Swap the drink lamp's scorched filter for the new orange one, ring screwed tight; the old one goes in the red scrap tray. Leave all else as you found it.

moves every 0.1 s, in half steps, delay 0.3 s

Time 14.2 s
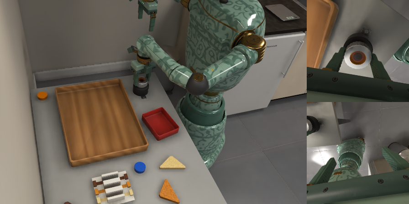C544 R515700592501600500454500589110e500665660 L515744533500600500574500567058e567697483

L501496502502470499500
hold
hold
L502496499501500502515
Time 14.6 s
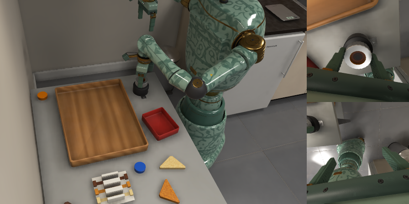C544 R515700592501600500454500589110e500665660 L515744533500600499517501599058e568704486

hold
L503498501
hold
L500500500500506500500
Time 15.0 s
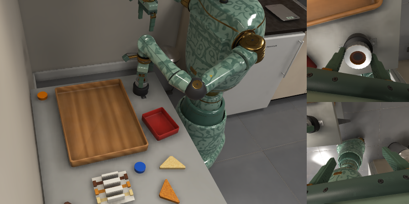C544 R516700592501600500454500589110e500665660 L515744533500600499510501600072e568705486

L500500500500536500500
L500500500500570500500
L503500501500596500500
L503500501499610498500e496458486
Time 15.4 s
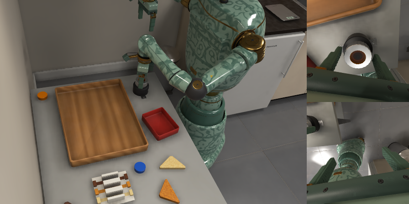C544 R516700592501600500454500589110e500665660 L516744533500600500510500599073e568705486

L501498502498616501500
L500498500500618500500
L502498499500620500500
L502498499500618500500
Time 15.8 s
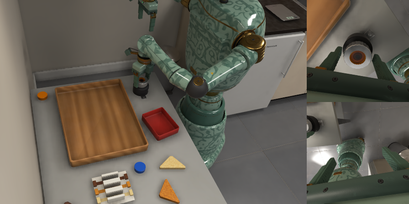C544 R516700592501600500454500589110e500665660 L516744533500600500570500571073e568699484

L501498502500618500500
L501498502498616501500
L500498500498618501500
L502500499500618500500
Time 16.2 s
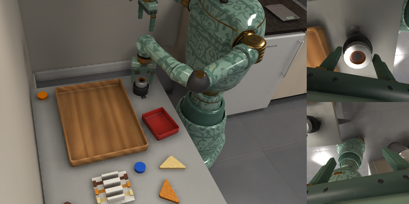C544 R516700592501600500454500589110e500665660 L516744533500600500599500489073e567691482

L500500500500620500500
L500498500501618502500
L501498502500616500500
L503498501500618500500
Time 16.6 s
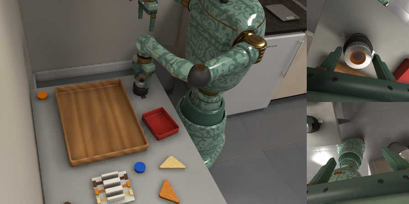C544 R516700592501600500454500589110e500665660 L515744533500600499554499416073e566684482

L502498499500618500500e500484500
L500500500500620500500
L500500500500620500500
L501498502500618500500
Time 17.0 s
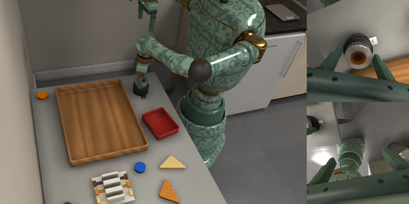C544 R516700592501600500454500589110e500665660 L515744533500600500470500405073e566678482

L503498501500618500500
L502498499500618500500
L500498500500618500500
L500500500500618500500
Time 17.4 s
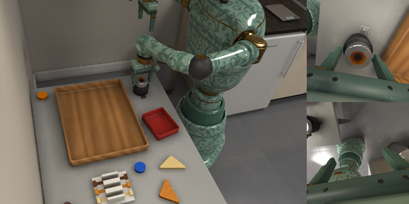C544 R516700592501600500454500589110e500665660 L515744532500600500411500455073e566674483

L500500500500618500500
L501498502500618500500
L500498500500620500500
L502498499500618500500
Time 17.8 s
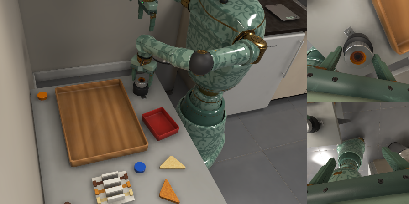C544 R516700592501600500454500589110e500665660 L515744532500600500414500551073e565670484

L503500501500604500500
L501500502500586500500
L500500500500550500500
hold
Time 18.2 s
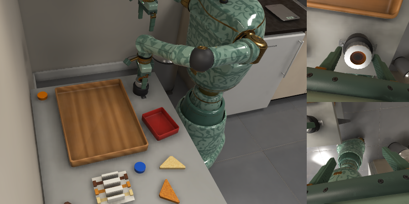C544 R516700592501600500454500589110e500665660 L515744532500600500485500599073e565667485

L500498500500502500500
hold
hold
L503500501500500500476
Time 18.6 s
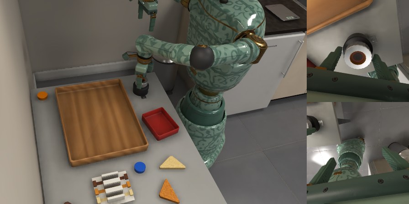C544 R516700592501600500454500589110e500665660 L515744532500600500525500597073e565666485

hold
hold
hold
L500498500500494500500
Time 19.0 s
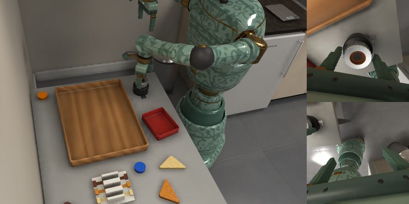C544 R516700592501600500454500589110e500665660 L515744532500600500526500597060e565666486

L500498500500464500500
L500498500500430500500
L500498500500404500500e501514495
L501496502500388500500
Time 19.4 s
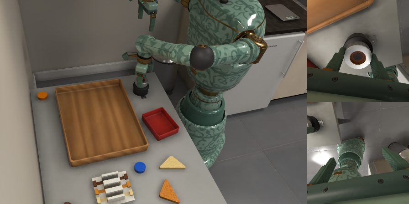C544 R516700592501600500454500589110e500665660 L515744532500600500521500598058e565666485

L500496500500384500500
L500496500500382500500
L500496500500380500500
L502496499500382500500
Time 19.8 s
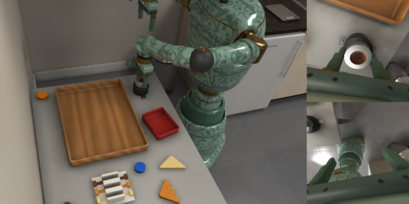C544 R516700592501600500454500589110e500665660 L515744532500600500449500586058e565668485

L503496501500382500500
L503494501502380499500
L503494501502382499500e501520495
L503494501500382500500
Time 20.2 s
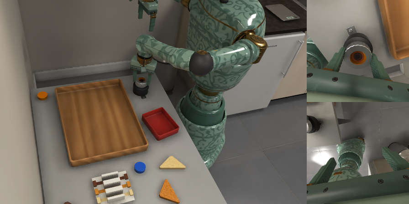C544 R516700592501600500454500589110e500665660 L515744533500600500403500526058e566671484

L503494501500382500500
L503494501502382499500
L503492501502382499500
L503492501502382499500e502526496
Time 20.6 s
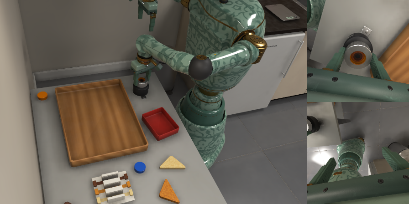C544 R515700592501600500454500589110e500665660 L515744533500600500427500432058e566675483

L503492501502380499500
L503492501502380499500
L503492501503380501500
L503492501503380501500
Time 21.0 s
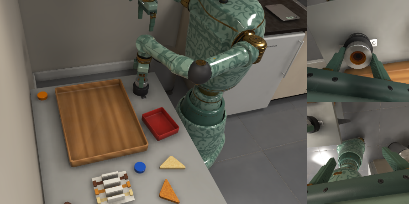C544 R515700592501600500454500589110e500665660 L515744532500600499507499400058e566680482

L503490501503382501500
L503490501501382502500
L503490501501382502500
L501490502501382502500
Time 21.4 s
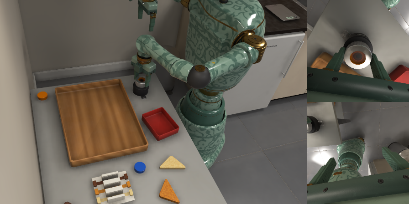C544 R515700592501600500454500589110e500665660 L515744532500600500582499443058e567686482

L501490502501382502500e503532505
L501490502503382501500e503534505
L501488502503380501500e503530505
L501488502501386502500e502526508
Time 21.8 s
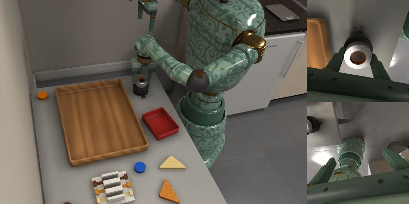C544 R515700592501600500454500589110e500665660 L515744533500600499596500528058e567691482

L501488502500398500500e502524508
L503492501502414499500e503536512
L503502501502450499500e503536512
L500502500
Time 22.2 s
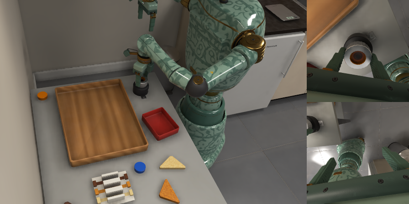C544 R515700592501600500454500589110e500665660 L515744533500600500549500587058e568699484

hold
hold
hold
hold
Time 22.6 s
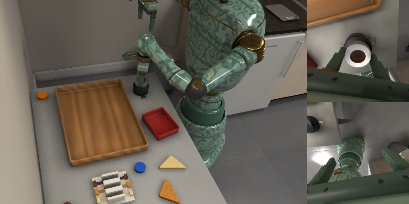C544 R515700592501600500454500589110e500665660 L515742533500600500510500600058e568704486

L502500499500500500515
hold
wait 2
L501500502498514501500
L501500502498536501500
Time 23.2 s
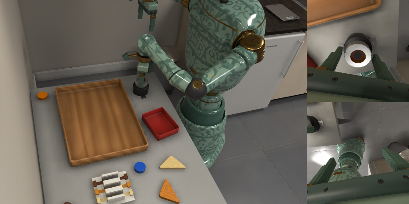C544 R516700592501600500454500589110e500665660 L516743533500600500510500600073e568704486

L501500502500566500500
L500502500500594500500
L502502499500610500500e497460488
L503502501498614501500
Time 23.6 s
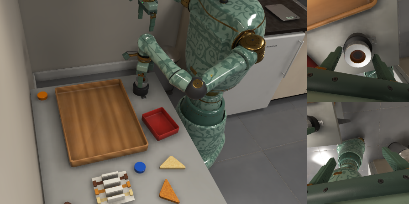C544 R516700592501600500454500589110e500665660 L516743533500600500522500598073e568703485

L501502502498602501500
L500502500500578500500
L500500500500550500500
L502498499500522500500
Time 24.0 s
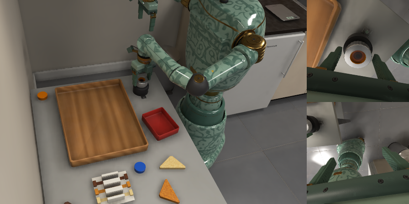C544 R516700592501600500454500589110e500665660 L516743533500600500584500554073e568696483

hold
hold
hold
L501500502500500500476
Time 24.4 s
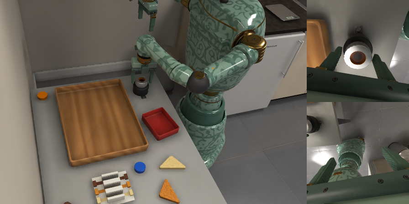C544 R516700592501600500454500589110e500665660 L515744533500600500599500516073e567693482

hold
hold
hold
hold
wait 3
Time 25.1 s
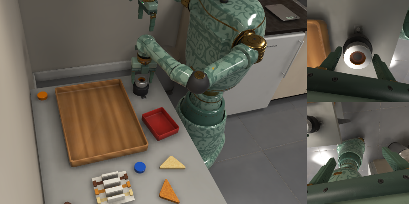C544 R516700592501600500454500589110e500665660 L516744533500600500599500516073e567693482

L502498499500486500500
L502496499500464500500
L502496499500432500500
L503494501500402500500
